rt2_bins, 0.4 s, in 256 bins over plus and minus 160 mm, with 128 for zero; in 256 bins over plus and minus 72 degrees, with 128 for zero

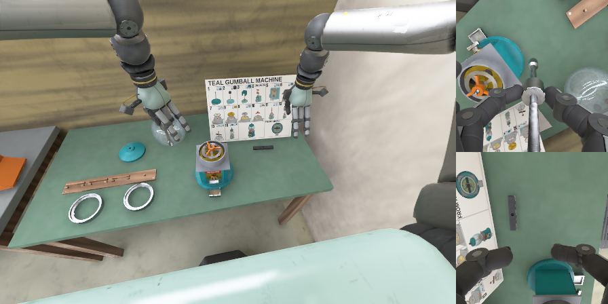R 593 -348 265, 0 0 -100, -100 2 0, 35, tips 0 -28 129, 23 99 132, 0 26 131, -23 103 129. L 566 126 338, -1 0 -100, 66 75 0, 19, tips 0 21 144, 23 -78 145, 0 -16 146, -23 -86 142. Base. Camera 126 -13 728, 59 -10 -80, -17 -99 0

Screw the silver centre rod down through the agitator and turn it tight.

0 128 128 128 128 128 128 183 128 128 128 128 128 128 128 128 128 128 128 128 122 58 128 128 128 99 246 128 128 128 128 128 128 128 128 128 128 128 128 128 128 128
